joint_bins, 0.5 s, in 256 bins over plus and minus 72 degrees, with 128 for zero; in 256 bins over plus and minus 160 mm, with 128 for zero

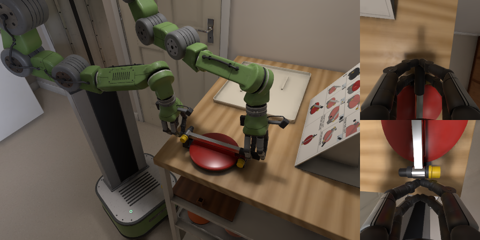R joints -35 -26 88 36 43 -110 142, 417 78 63, 3 17 -98, 34 -93 -15, 0, tips 18 -5 145, 18 6 145, -18 5 145, -18 -5 145. L joints 1 26 48 17 34 -93 137, 692 183 67, 23 -10 -97, 34 -92 18, 0, tips 19 4 146, 18 -9 146, -18 -17 146, -18 17 146. Torso joints 797. Base. Camera 956 -318 671, -61 47 -64, 65 75 -7

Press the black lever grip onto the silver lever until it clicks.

128 127 128 129 128 128 128 28 128 120 131 128 139 132 128 138 133 128 118 133 128 130 127 127 128 129 127 0 128 128 128 128 128 128 128 128 128 128 128 128 128 128 128 128
